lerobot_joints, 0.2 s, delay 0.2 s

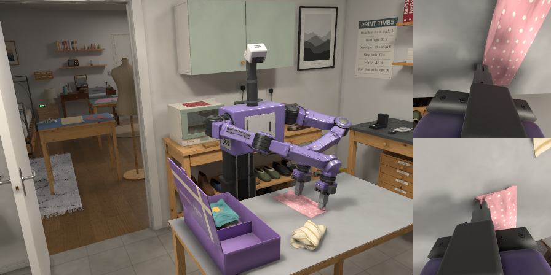R joints 83 -20 65 46 -55 -96 94, 488 107 25, 0 -21 -98, 3 -98 21, 2. L joints 70 54 77 131 -94 -77 106, 321 106 25, 0 -21 -98, 5 -98 21, 2. Torso joints 812. Base. Camera 1524 -966 786, -87 40 -27, 43 90 -5
{"right_j1.pos": 83.1, "right_j2.pos": -19.6, "right_j3.pos": 64.6, "right_j4.pos": 46.5, "right_j5.pos": -54.8, "right_j6.pos": -95.5, "right_j7.pos": 93.7, "right_grip.pos": 2, "left_j1.pos": 70.4, "left_j2.pos": 54.3, "left_j3.pos": 77.5, "left_j4.pos": 131.5, "left_j5.pos": -94.1, "left_j6.pos": -77.3, "left_j7.pos": 105.5, "left_grip.pos": 2, "t1.pos": 812.4, "forward.pos": 0.0, "left.pos": 0.0, "turn_left.pos": 0.0}

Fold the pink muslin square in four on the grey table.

{"right_j1.pos": 81.6, "right_j2.pos": -20.1, "right_j3.pos": 67.4, "right_j4.pos": 45.1, "right_j5.pos": -57.3, "right_j6.pos": -92.9, "right_j7.pos": 92.1, "right_grip.pos": 5, "left_j1.pos": 71.6, "left_j2.pos": 55.5, "left_j3.pos": 76.4, "left_j4.pos": 132.0, "left_j5.pos": -93.0, "left_j6.pos": -80.4, "left_j7.pos": 106.2, "left_grip.pos": 0, "t1.pos": 812.7, "forward.pos": 0.0, "left.pos": 0.0, "turn_left.pos": 0.0}
